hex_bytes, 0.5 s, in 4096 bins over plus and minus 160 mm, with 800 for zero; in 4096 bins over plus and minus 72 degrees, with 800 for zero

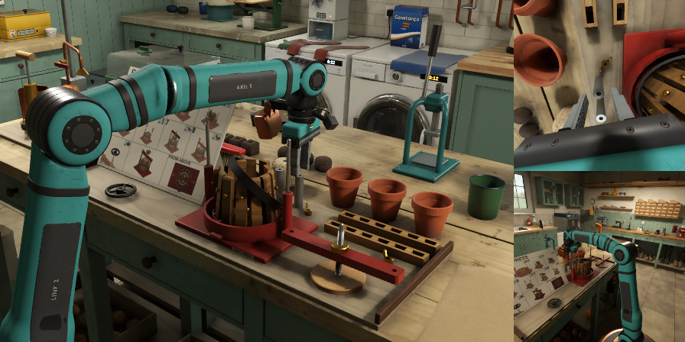R 105 541 1294, -1 100 -1, -51 -1 -86, 42. Camera 660, 0 39 92, 100 0 0

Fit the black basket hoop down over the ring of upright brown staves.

7E284B6977AB7FE8BD9D7
